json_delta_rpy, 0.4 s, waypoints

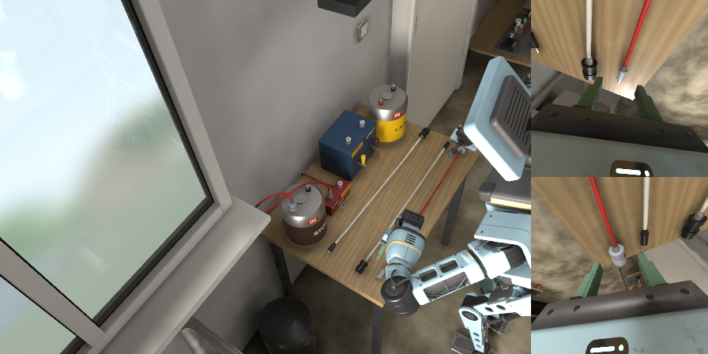R 379 -352 853, 17 -45 -87, 98 0 19, 61. L 385 301 851, 18 42 -89, -98 -1 -20, 56. Base. Camera 13 1123 2525, 47 -42 -78, -79 -59 -16

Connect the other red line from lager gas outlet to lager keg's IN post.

{"right": {"position": {"x": 0.4, "y": 0.7, "z": 0.1}, "rotation": {"roll": -0.1, "pitch": 0.0, "yaw": 0.0}}, "left": {"position": {"x": 0.3, "y": 0.7, "z": -0.4}, "rotation": {"roll": -0.1, "pitch": 0.0, "yaw": 0.0}}, "base": {"forward": 0.1, "left": -10.6, "turn_left": 0.0}}
